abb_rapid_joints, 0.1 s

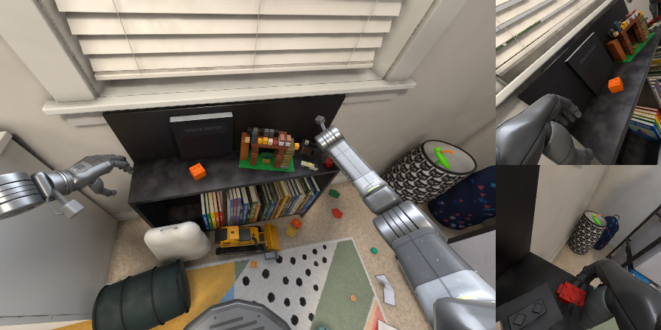R joints 58 37 -35 61 10 -84 103, 633 -502 18, 17 0 -99, -2 -100 0, 26, tips 16 27 124, 23 68 125, 7 68 125, -10 40 62, -21 39 56. L joints 117 59 -129 102 44 -8 47, 601 242 123, 22 -15 -96, -79 55 -26, 57, tips 14 -11 124, 21 -82 125, 4 -82 125, -13 -83 121, -28 -85 109. Torso joints 99. Camera 233 -20 627, 57 -19 -80, -22 -97 7
T_ROB_R: MoveAbsJ [58.2,37.3,-34.5,61.2,10.2,-83.7,103.4], vmax, fine, tool0;
T_ROB_R: g_MoveTo 25.6;
T_ROB_R: Set_thumb [15.5,27.4,123.9];
T_ROB_R: Set_index [23.4,68.0,125.0];
T_ROB_R: Set_middle [6.6,68.2,124.6];
T_ROB_R: Set_ring [-9.5,40.3,62.0];
T_ROB_R: Set_little [-21.0,39.3,55.6];
T_ROB_L: MoveAbsJ [116.5,59.2,-129.4,101.8,44.4,-7.7,47.1], vmax, fine, tool0;
T_ROB_L: g_MoveTo 56.6;
T_ROB_L: Set_thumb [14.5,-10.7,124.4];
T_ROB_L: Set_index [21.2,-82.2,125.5];
T_ROB_L: Set_middle [4.0,-82.4,124.9];
T_ROB_L: Set_ring [-12.5,-83.1,121.3];
T_ROB_L: Set_little [-27.9,-85.2,109.4];
Set_torso [99.0];

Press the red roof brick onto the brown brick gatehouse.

T_ROB_R: MoveAbsJ [58.0,38.9,-33.7,64.9,11.0,-86.2,102.4], vmax, fine, tool0;
T_ROB_R: g_MoveTo 10.5;
T_ROB_R: Set_thumb [18.7,58.4,111.9];
T_ROB_R: Set_index [21.6,50.5,120.1];
T_ROB_R: Set_middle [5.4,51.7,118.6];
T_ROB_R: Set_ring [-9.5,40.3,59.0];
T_ROB_R: Set_little [-20.1,40.0,54.2];
T_ROB_L: g_MoveTo 56.8;
T_ROB_L: Set_index [21.2,-82.8,125.4];
T_ROB_L: Set_ring [-12.5,-83.8,121.2];
T_ROB_L: Set_little [-27.8,-85.2,109.4];
